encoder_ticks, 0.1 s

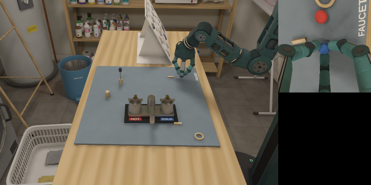R joints -2 2 119 -20 -85 -154, 433 -29 46, 1 -1 -100, -87 49 -1, 16, tips 0 -17 152, 14 8 152, -14 8 152. Torso joints 774. Base. Camera 390 1001 680, 19 -78 -60, -97 -25 1
2030,2073,3405,1823,1076,294,16,0,-17,152,14,8,152,-14,8,152,774,0,0,2048

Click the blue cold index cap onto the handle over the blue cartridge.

1955,2105,3425,1815,1017,290,1,0,-8,148,2,2,145,-2,1,145,774,0,0,2048
